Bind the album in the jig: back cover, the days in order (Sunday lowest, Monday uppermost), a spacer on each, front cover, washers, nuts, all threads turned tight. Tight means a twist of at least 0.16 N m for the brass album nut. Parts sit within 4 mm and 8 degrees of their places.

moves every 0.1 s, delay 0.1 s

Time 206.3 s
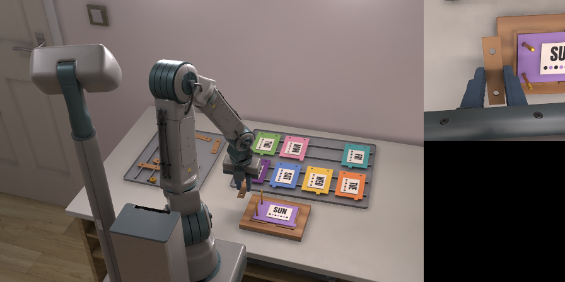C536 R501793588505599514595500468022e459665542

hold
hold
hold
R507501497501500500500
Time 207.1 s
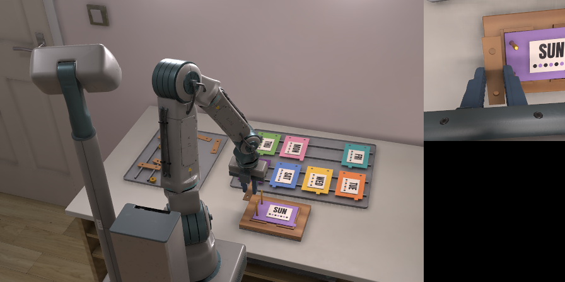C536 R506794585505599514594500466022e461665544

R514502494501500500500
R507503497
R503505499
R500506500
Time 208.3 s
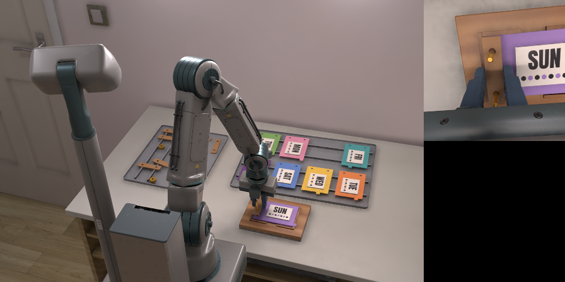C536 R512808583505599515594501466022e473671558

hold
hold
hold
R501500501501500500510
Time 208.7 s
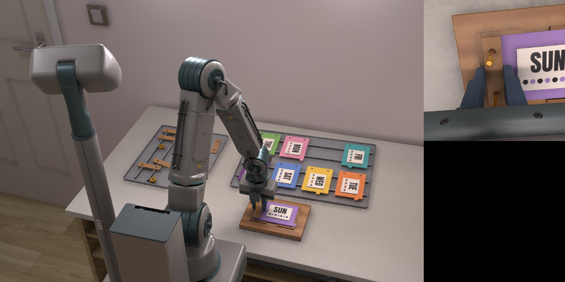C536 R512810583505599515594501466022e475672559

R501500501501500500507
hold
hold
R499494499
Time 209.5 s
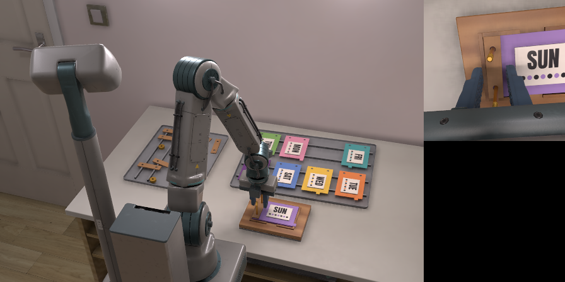C536 R512805583505599516594501466029e471670554

R515466522497500501500
R526479539495499501500
R533491550495498502500
R535502554494498502500
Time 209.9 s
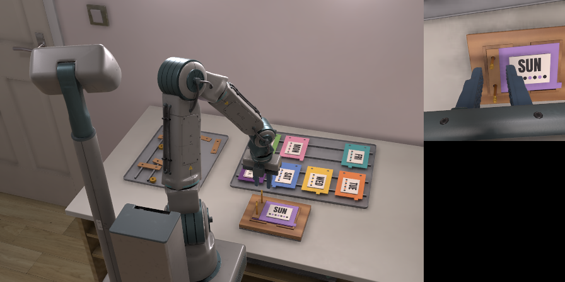C536 R517790592504599513594501466029e463668552

R536512554495499502500
R532525550496499501540
R527538542497499501540
R522543534497499501540
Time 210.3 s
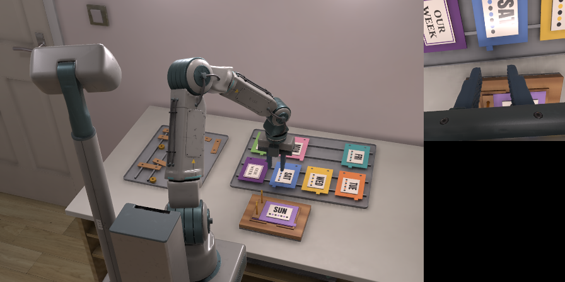C536 R529794614501600505595500468047e467682575

R519538528498499501530
R515527522499499500500
R511517516499500500500
R506509510
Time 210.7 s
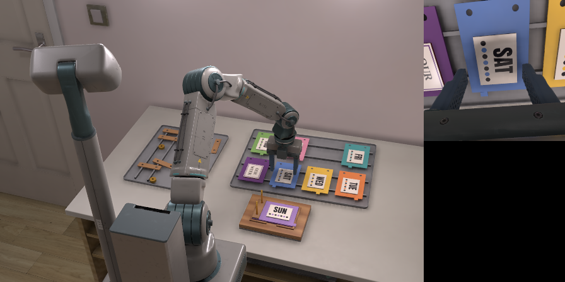C536 R536809626500600501595500470069e475698590

hold
hold
hold
R500500500
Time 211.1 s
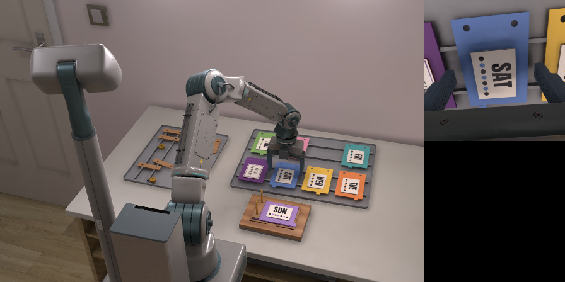C536 R537812629500600500595500469099e476701592

hold
hold
R501505500
R501509500
R501511500
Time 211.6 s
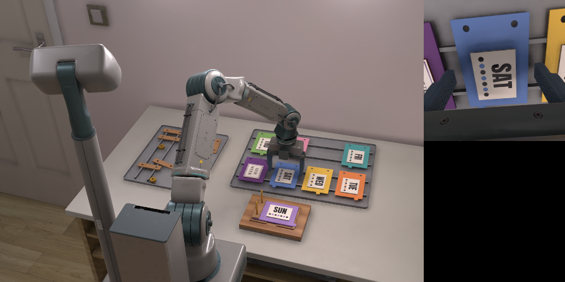C536 R537813629500600500595500469099e476701592

R500508500
R500505500
hold
R500501500
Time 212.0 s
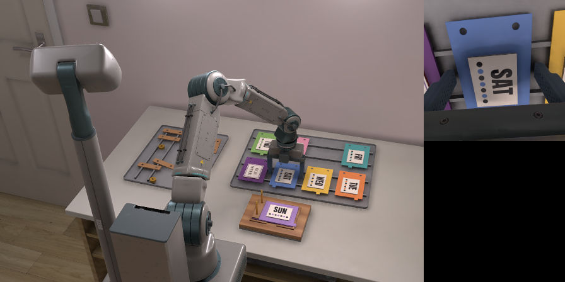C536 R538816629500600500595500469099e477703593

R500500500500499500497
hold
R500500500500500500497
hold
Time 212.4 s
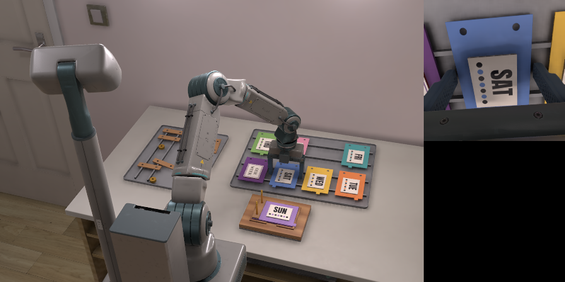C536 R538816629500600500595500470093e477703593

R500500500500500500497
hold
R500500500500500500497
hold
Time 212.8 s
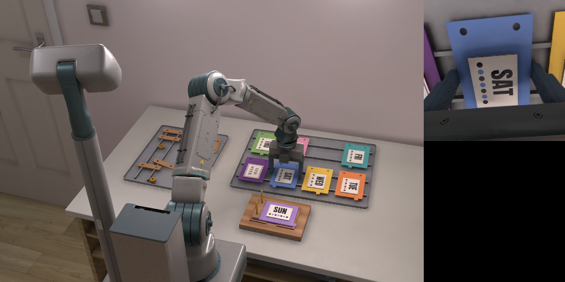C536 R538816629500600500595500470087e477703593

hold
hold
R500489500
R500478500
R500465499
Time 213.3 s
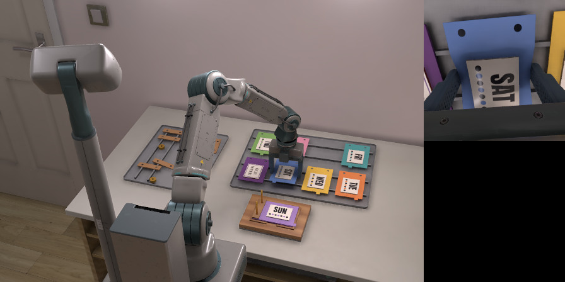C536 R538814629500600500595500470087e477703593

R500459498500499500500
R498456494500495500500
R495460487500489501500
R491475473499477501500
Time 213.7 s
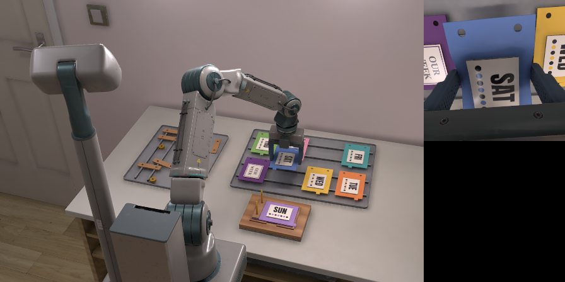C536 R537798628500600500597500474087e473694587

R487490460499465501500
R484499452499458501500
R483500449499456501500
R483500449498455500500
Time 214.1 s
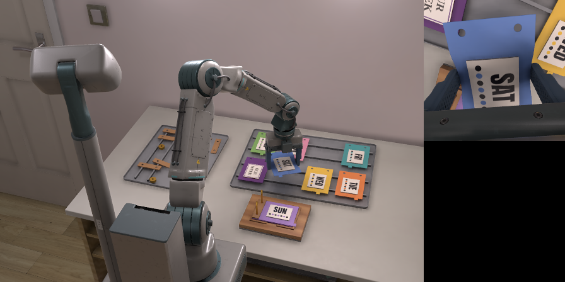C536 R533793611500600499598501522087e473683576

R483500450498456500500
R484500452498457500500
R485501454498459500500
R487505460498464500500
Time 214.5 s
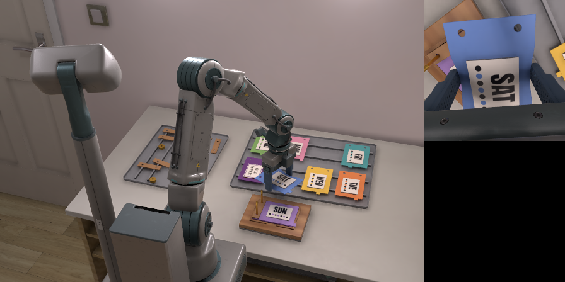C536 R528793591502600496568502574087e474673561

R489510468499471500500
R493512478499481500500
R496511487499489500500
R498507495500495500500
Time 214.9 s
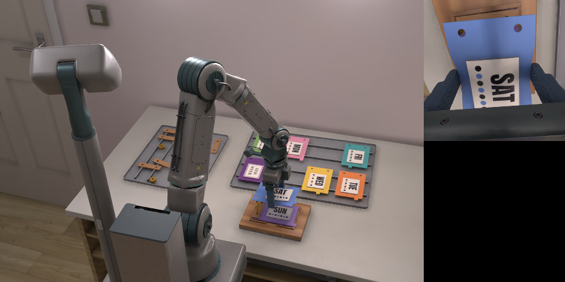C536 R525797579504600496537503593087e475669552

hold
R500500500500500500500
hold
hold
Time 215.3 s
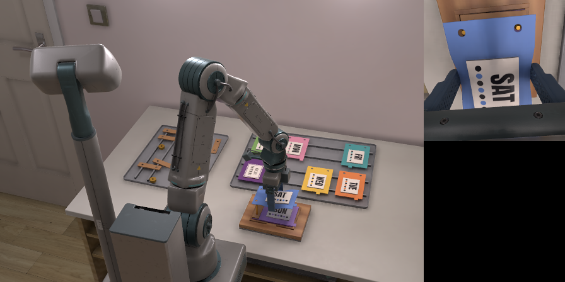C536 R524798578504600496534503594087e476670552

R501500500
R501501500
R501503501
R500506501
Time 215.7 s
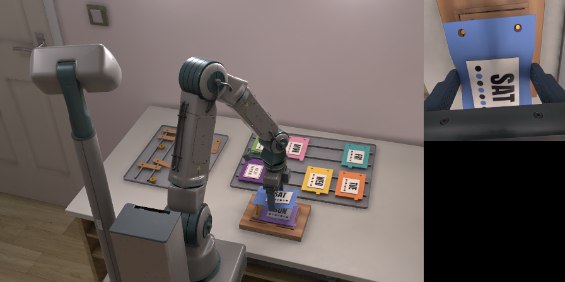C536 R525798578504600496535503594087e476670553

R500511500
R500517499
R500522499
R500523500
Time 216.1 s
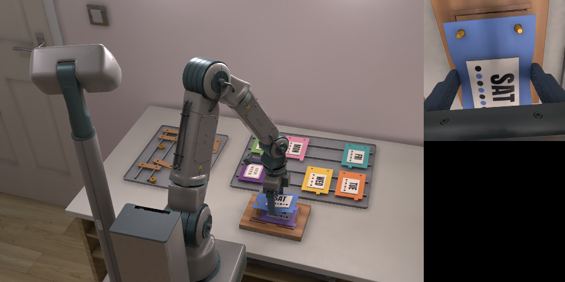C536 R525804578504600496535503594087e478672556

R500519500
R500513500
R500507500501500499500
hold
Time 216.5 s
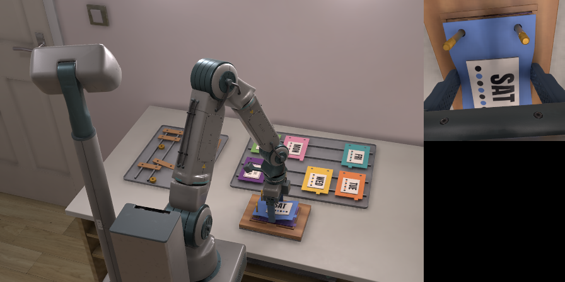C536 R525811578504600496535503594087e483675561

hold
hold
hold
R500499500500500500510
hold
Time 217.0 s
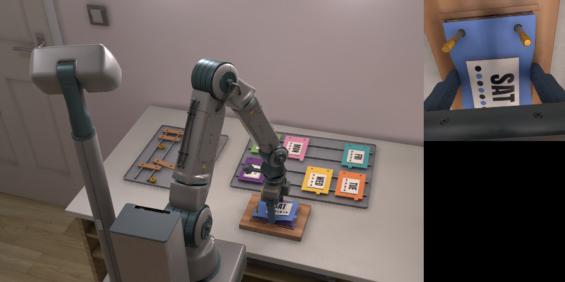C536 R525811578505600496535502594087e483675561

hold
hold
R500494500
R500484500
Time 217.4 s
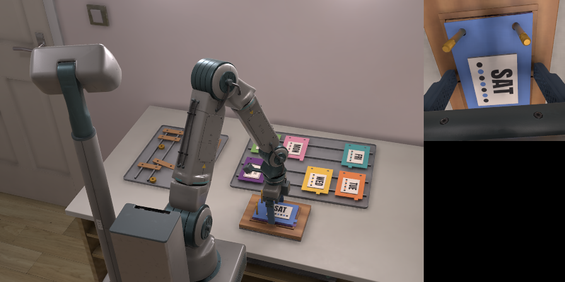C536 R525811578505600496535502594097e483675561

R500470500
R499458501
R493457510500500501500
R482466525
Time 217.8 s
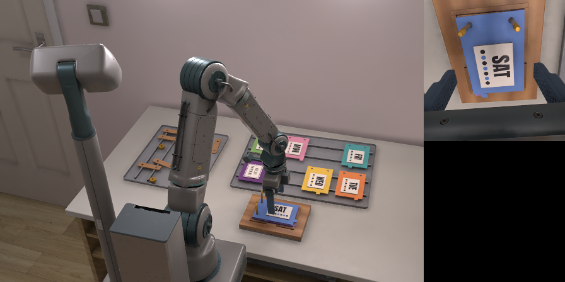C536 R524798579505600497535501594097e477670554

R471480542500500502500
R463492552501500502500
R460499556501500503500
R459502558501500503500
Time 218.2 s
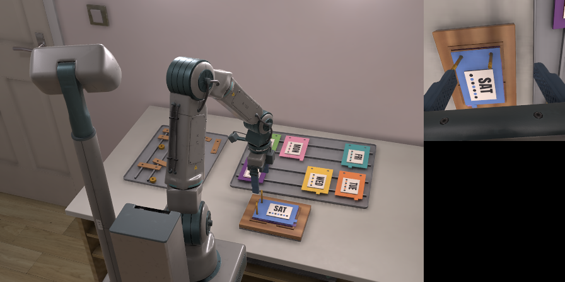C536 R511790595502600497535502594097e469668551

R459503558501500502460
R459504557502500502460
R459506557502500503460
R460509557502500503472
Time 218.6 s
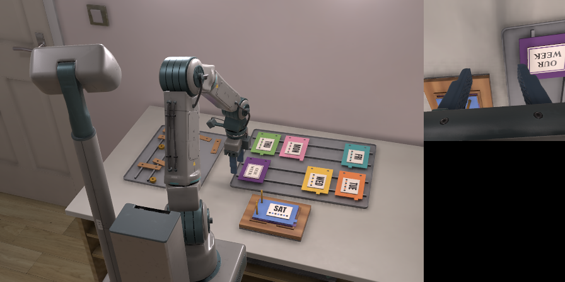C536 R493792617499600499535502594043e462672560

R459511557502500502500
R459511557502500502500
R460510557502500502500
R460511557502500503500
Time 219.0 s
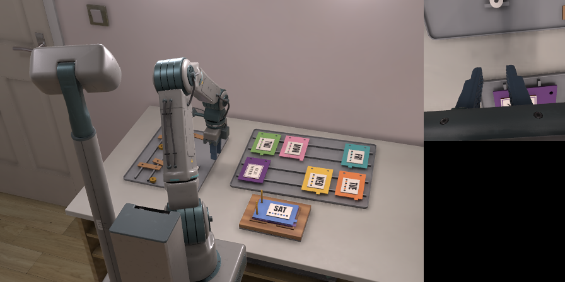C536 R475796638495600500535501594029e456679572

R460511557502500503500
R460511557502500502500
R460510557502500502500
R459510557502500502500
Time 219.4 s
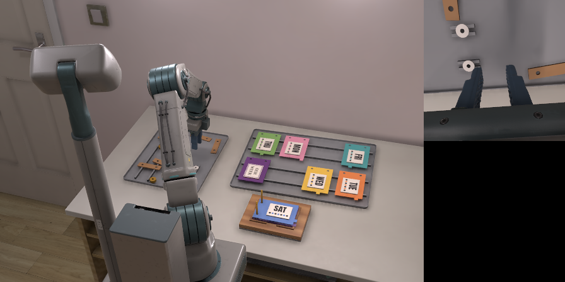C536 R457800660492600502535501594029e449691585

R460511556502500503500
R462512555
R466513550502500502500
R471515543502500502500
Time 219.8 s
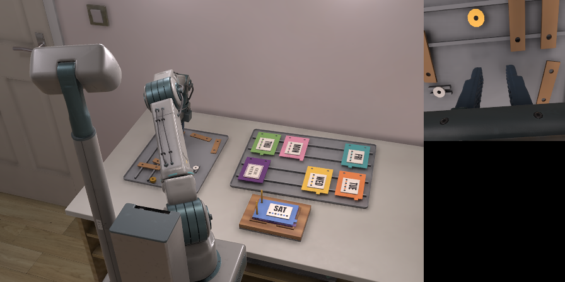C536 R439805681489599503535501594029e443708597

R479514532
R487512521
R493507511
hold
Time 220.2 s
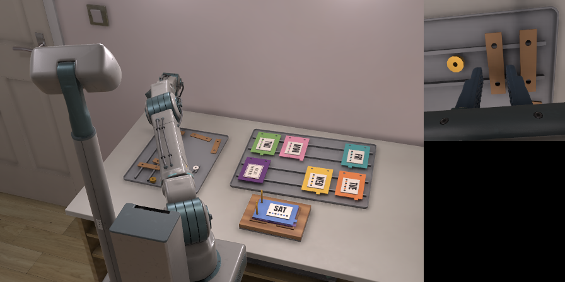C536 R430810692487599504535501594029e441726605

R500500501
hold
hold
R501505500
R501510499
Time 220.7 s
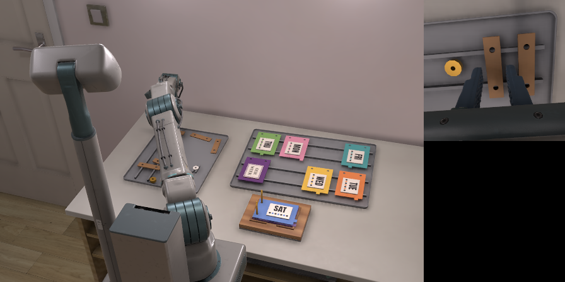C536 R430811693487599504535500594029e441728605

R501513499
R500510499
R500506500
R500503500
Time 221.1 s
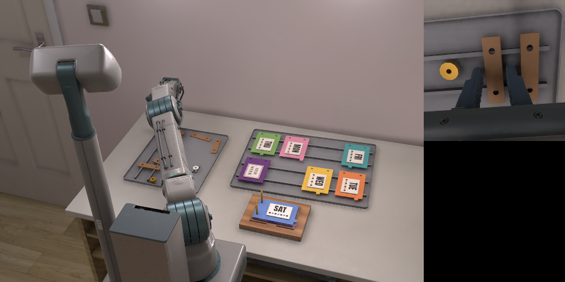C536 R430815692487599504535500594029e441729606

hold
hold
R500499500501500500490
hold
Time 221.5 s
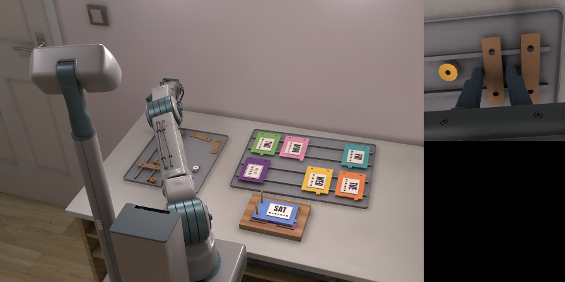C536 R430816693487599504535500594029e441730606

hold
hold
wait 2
R501490499
R502479497500501500500
